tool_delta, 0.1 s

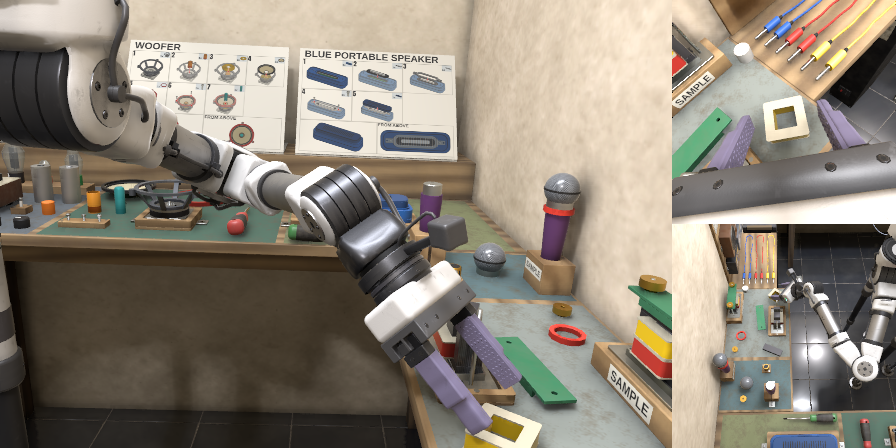R 152 277 419, 63 64 -43, -57 1 -82, 74. Base. Camera 329, 1 29 96, 100 -5 0

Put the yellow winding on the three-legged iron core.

R491498519 B500500500
